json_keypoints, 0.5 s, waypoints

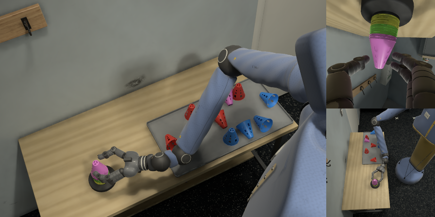R 814 60 128, 85 49 -20, -51 86 -6, 59, tips 0 -41 176, 15 40 178, -15 40 178. Base. Camera 55 487 1570, 39 -45 -80, -82 -57 -8
{"arm": {"points": [712.0, 1.1, 152.0, 833.8, 26.3, 130.0, 793.3, 94.1, 125.3], "thumb": [0.0, -41.3, 176.4], "index": [15.2, 40.4, 177.8], "middle": [-15.2, 40.3, 178.3]}, "base": [0.0, 0.0, 0.000]}

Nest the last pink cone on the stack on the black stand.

{"arm": {"points": [681.1, -82.9, 201.3, 795.3, -47.9, 165.3, 754.1, 5.2, 151.4], "thumb": [0.0, -37.6, 176.5], "index": [15.2, 37.2, 177.9], "middle": [-15.2, 35.2, 178.4]}, "base": [0.0, 0.1, 0.001]}
